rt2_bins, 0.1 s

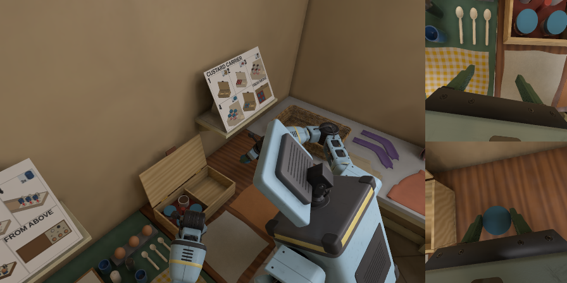R 596 -262 107, 57 4 -82, 8 -100 0, 59. L 446 315 149, 21 -4 -98, -18 -98 0, 91. Base. Camera 15 663 1141, 51 -57 -65, -75 -67 0

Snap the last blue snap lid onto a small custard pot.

0 124 144 132 128 127 137 142 128 128 128 128 128 128 45 128 128 128
